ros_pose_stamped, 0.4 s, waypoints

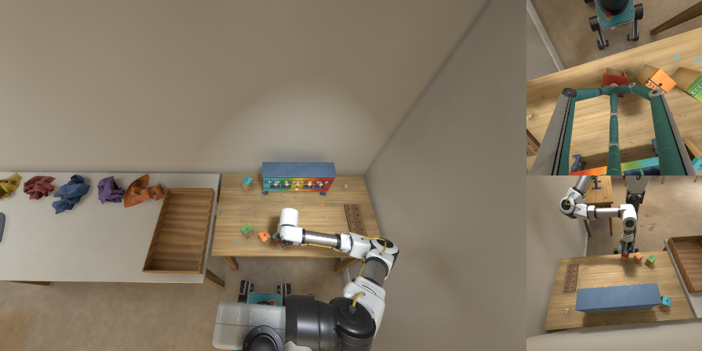R 375 -81 922, 1 1 -100, 68 74 1, 2, tips 0 -9 198, 7 4 198, -4 2 196. Base. Camera 39 -2 2040, 55 4 -84, 8 -100 0
pose: {position: {x: 0.3751, y: -0.0807, z: 0.9218}, orientation: {x: 0.362, y: 0.932, z: 0.004, w: 0.003}}
gripper: {position: 0.0016}
thumb: {thumb_x: 0.0000, thumb_y: -0.0085, thumb_z: 0.1981}
index: {index_x: 0.0075, index_y: 0.0040, index_z: 0.1980}
middle: {middle_x: -0.0044, middle_y: 0.0016, middle_z: 0.1963}
base: {forward: 0.0000, left: 0.0000, turn_left: 0.000}

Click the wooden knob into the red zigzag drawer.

pose: {position: {x: 0.3748, y: -0.0819, z: 0.9296}, orientation: {x: 0.363, y: 0.932, z: 0.001, w: -0.001}}
gripper: {position: 0.0223}
thumb: {thumb_x: 0.0000, thumb_y: -0.0208, thumb_z: 0.1989}
index: {index_x: 0.0179, index_y: 0.0097, index_z: 0.1989}
middle: {middle_x: -0.0175, middle_y: 0.0099, middle_z: 0.1991}
base: {forward: 0.0000, left: 0.0001, turn_left: 0.000}
